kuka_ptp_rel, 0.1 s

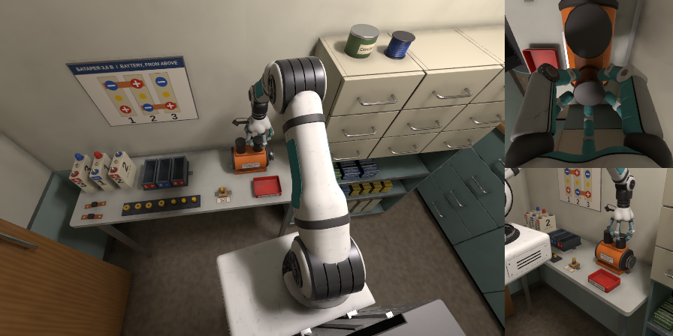R joints 6 51 84 0 46 58, 672 -61 995, 0 0 -100, 44 -90 0, 55, tips 0 -36 147, 34 -11 147, 21 29 147, -21 29 147, -35 -11 147. Torso joints 842. Camera 12 166 1777, 54 -16 -82, -29 -96 0

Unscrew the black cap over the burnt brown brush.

PTP_REL {A1 -0.10, A2 0.19, A3 -0.36, A4 -0.17, A5 0.25, A6 11.48}
GRIP(55.0)
